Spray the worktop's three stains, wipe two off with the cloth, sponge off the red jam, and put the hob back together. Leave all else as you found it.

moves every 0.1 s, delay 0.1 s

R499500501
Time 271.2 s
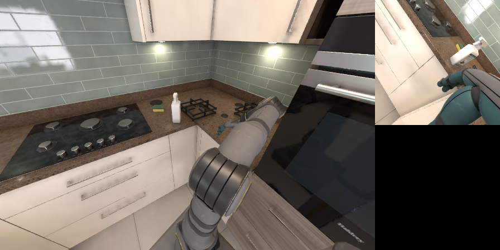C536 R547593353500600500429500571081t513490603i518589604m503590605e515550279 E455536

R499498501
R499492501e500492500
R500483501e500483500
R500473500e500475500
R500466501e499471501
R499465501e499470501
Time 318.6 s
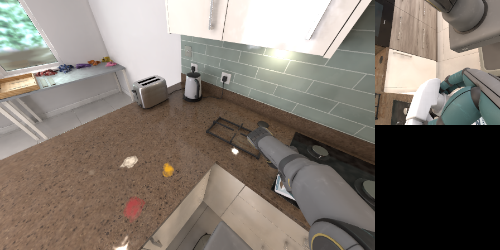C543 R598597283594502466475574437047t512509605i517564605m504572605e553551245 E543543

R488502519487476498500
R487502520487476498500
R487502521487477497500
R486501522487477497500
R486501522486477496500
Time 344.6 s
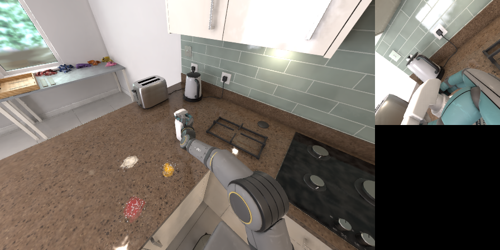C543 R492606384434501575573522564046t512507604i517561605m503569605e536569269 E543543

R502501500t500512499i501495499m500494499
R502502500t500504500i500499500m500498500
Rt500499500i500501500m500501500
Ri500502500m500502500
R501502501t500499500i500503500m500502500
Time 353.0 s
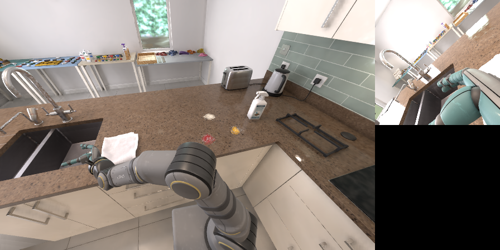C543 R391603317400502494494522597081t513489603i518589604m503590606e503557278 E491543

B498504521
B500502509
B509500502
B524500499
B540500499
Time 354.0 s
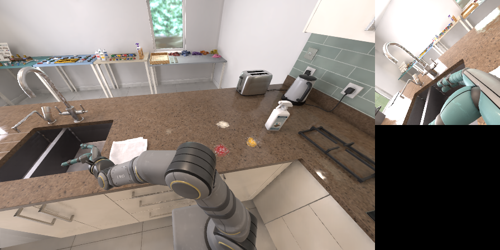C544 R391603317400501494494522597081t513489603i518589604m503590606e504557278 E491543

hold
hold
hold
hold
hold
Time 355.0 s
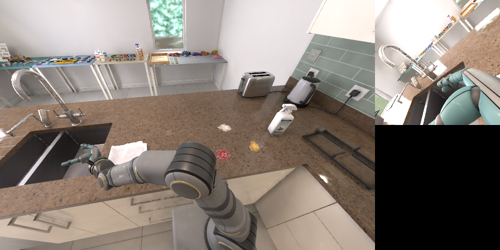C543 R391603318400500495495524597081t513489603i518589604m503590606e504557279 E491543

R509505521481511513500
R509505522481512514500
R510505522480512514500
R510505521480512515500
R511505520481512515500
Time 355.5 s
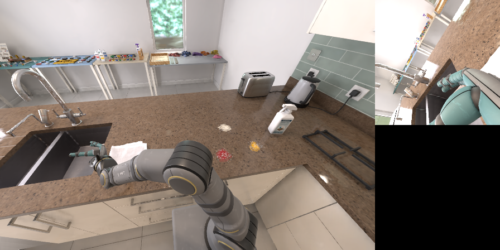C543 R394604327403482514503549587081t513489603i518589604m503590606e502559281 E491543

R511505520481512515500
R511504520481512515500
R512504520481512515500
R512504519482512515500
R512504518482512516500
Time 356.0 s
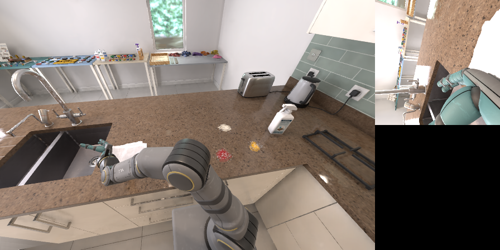C543 R399606335411470535504570571081t513489603i518589604m503590606e502560283 E491543

R512504518482512516500
R513504518482513516500
R514504517482513516500
R513504516483513517500
R513504515483512517500
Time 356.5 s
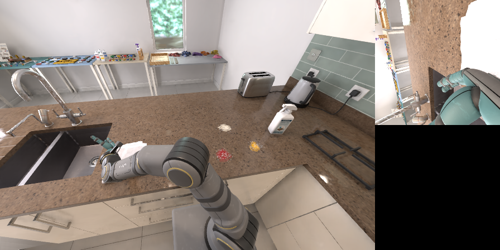C543 R404607342426463556497585553081t513489603i518589604m503590606e501561285 E491543

R513503515483512517500
R514503514483512517500
R514503513483513517500
R514503513484513517500
R513503513484513517500
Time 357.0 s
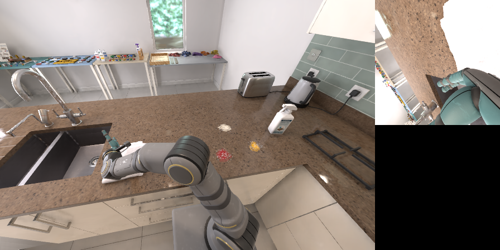C543 R409609347443463573486592536081t513489603i518589604m503590606e502561287 E491543

R512502511484513518500
R512502510484513518500
R513502510485513518500
R513502510485513518500
R512502509485513518500
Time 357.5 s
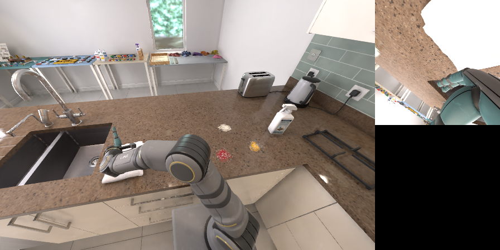C543 R414610352465469588469593520081t513489603i518589604m503590606e502561288 E491543

R511502507485513518500
R511502507485514518500
R511502506485514518500
R511501506485514518500
R511501505486514518500
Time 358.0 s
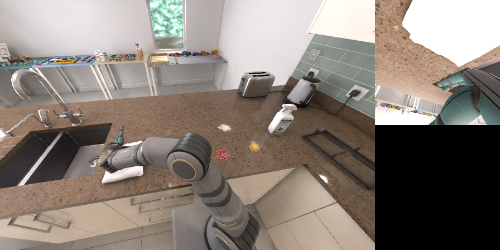C543 R418612355488482598450586509081t513489603i518589604m503590606e503561289 E491543

R510501504486514518500
R509501503486514518500
R508501502486514519500
R508501502486514519500
R508501502487514519500
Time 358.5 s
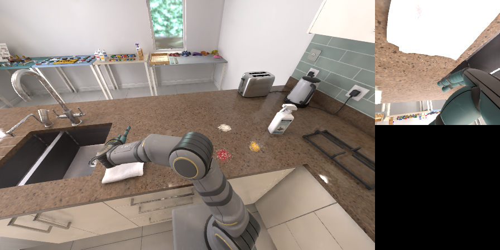C543 R423613356510502599430571505081t513489603i518589604m503590606e504561290 E491543

R507501502487515518500
R506501501487515518500
R505501500486515518500
R505501499486515518500
R504501498487515518500
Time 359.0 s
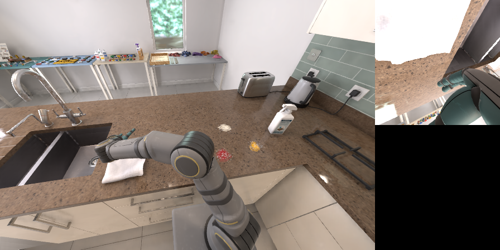C543 R425614356526524594416554509081t513489603i518589604m503590606e505561290 E491543

R504501498487515518500
R503501498487515518500
R502501497487515518500
R501501497487515518500
R501501496487516518500
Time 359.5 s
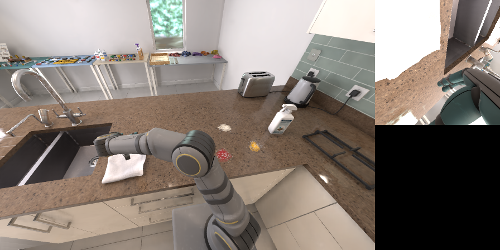C543 R426616354535547581408535519081t513489603i518589604m503590606e506561291 E491543

R500501496487516518500e502502506
R500501496487516518500
R499501496487516517500
R498501496487516517500
R497501496487516517500
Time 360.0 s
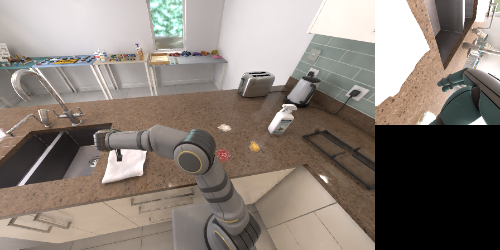C543 R426617352537566566408520532081t513489603i518589604m503590606e506561293 E491543

R497501495487516517500
R496501495487516517500
R496501495487517517500
R495502495487517517500
R494502495487517517500
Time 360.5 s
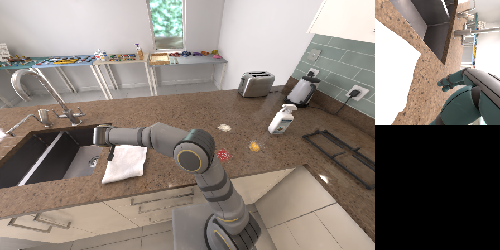C543 R424618349532585543415506552081t513489603i518589604m503590606e506562294 E491543

R494502495487517517500
R493502495487517517500
R493502495487517516500
R492502495487517516500
R492502495487517516500
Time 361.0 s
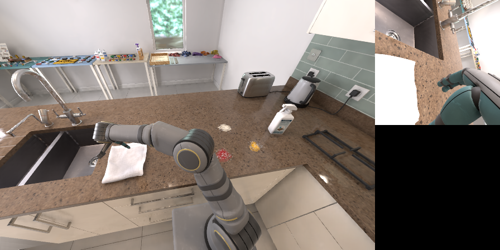C543 R420620347520595523426499567081t513489603i518589604m503590606e506563295 E491543

R492502495486517516500
R492503495486517516500
R492503496487516515500
R494502497491512511500
hold
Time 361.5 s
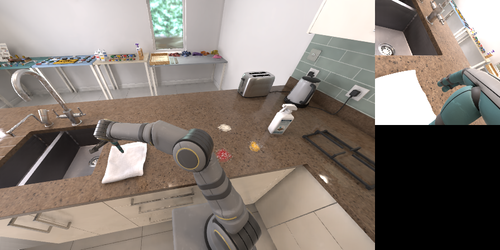C543 R416621344503600503443499582081t513489603i518589604m503590606e505564296 E491543

hold
hold
R501499500499500500500
hold
hold
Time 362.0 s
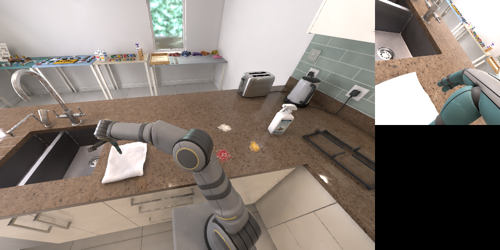C543 R416621344500600500447500585081t513489603i518589604m503590606e505564296 E491543

hold
R503513500
R505528500
R507544500
R508553500
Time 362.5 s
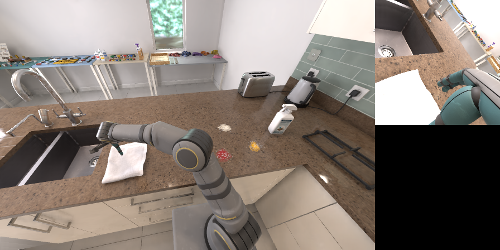C543 R416626344500600500447500585081t513489603i518589604m503590606e505564296 E491543

R508554500
R507551500e494509507
R505542500
R504533500
R502520500
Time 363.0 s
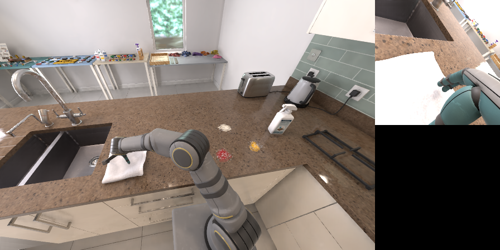C543 R418646343500600500447500585081t513489603i518589604m503590606e503568298 E491543

hold
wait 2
Rm500499500
hold
Rt500503501i500494501m500496500
Rt500505501i500492501m500494500
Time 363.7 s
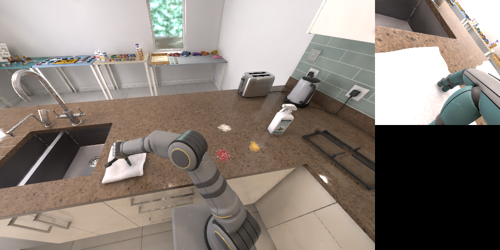C543 R418649343500600500446500584081t513489603i518589604m503590605e502568299 E491543

Ri500492501
Rt500505501i500493501m500494501
Rt500507500i500494500m500494500
Ri500494500m500494500
Rt500506500i500495500m500495500
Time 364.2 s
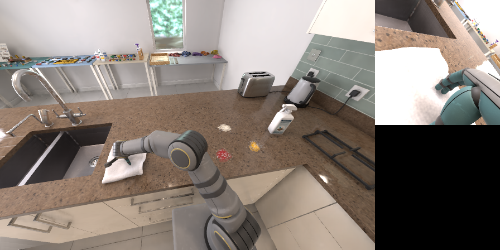C543 R418649343500600500446500584071t512497604i518579605m503582605e502568299 E491543

Rt500507500i500494500m500494500
Rt500507500i500494500m500494500
Rt500507500i500494500m500494500
Rt500507500i500494500m500495500
Rt500507501i500494501m500495501
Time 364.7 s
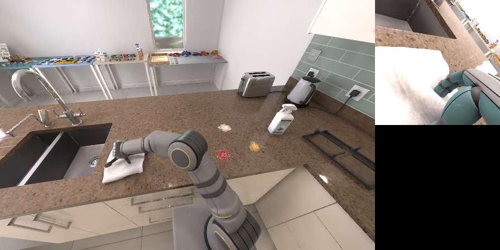C543 R418649343500600500446500584058t512504604i518573605m503575605e502568299 E491543

Rt500506501i500494501m500495501
Rt501506500i500495500m500495500
Rt501504500m500495500
Rt500504500i500495500m500495500
Rt500504500i500495500m500495500
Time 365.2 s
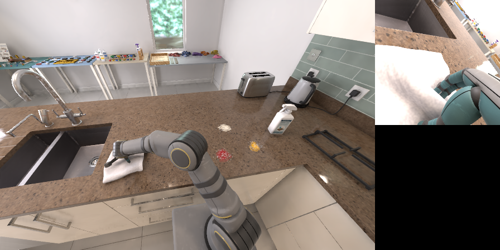C543 R418648343500600500446500584045t513510605i518567605m503569605e502568299 E491543

Ri500495500m500495500
Rt500504500i500494500m500495500
Rt500505500i500494500m500495500
Ri500494500m500495500
Rt500505500i500494500m500496501
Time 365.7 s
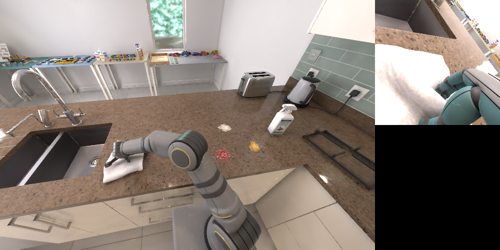C543 R418648343500600500446500584035t512514605i518560606m503562605e502568299 E491543

Rt500505500i500494500m500496501
Rt501506500i500493500m500495500
Rt501506500i500493500m500494500
Rt500506500i500492500m500494500
Rt500507500i500492499m500495500
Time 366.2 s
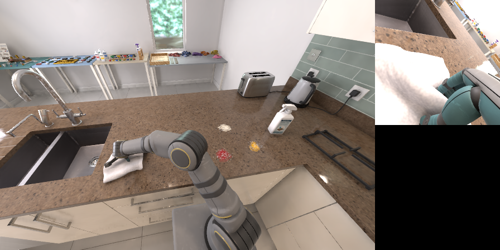C543 R418648343500600500446500584023t512518605i518553606m503555606e502568299 E491543

Rt500508500i500491499m500494500
Rt500508499i500491499m500494500
Rt500504499i500491499m500494500
Ri500497499m500493499
Rm500492499
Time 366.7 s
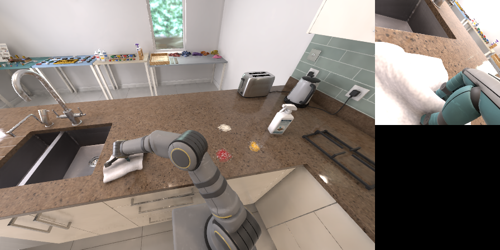C543 R418648343500600500446500584015t512519606i518545606m503548606e502568299 E491543

Rm500493499
Rt501513498i499493498m500496498
Rt502526492i498484494m501493495
Rt504537485i497477489m501489493
Rt504538483i497476487m501487493
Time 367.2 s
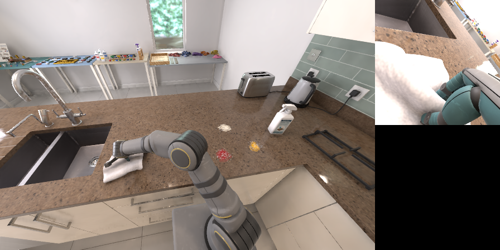C543 R418648343500600500446500584009t512522605i518543606m503545606e502568299 E491543

hold
hold
Rm499487493
Ri497476487
Rt505537483
hold
Rm499486493
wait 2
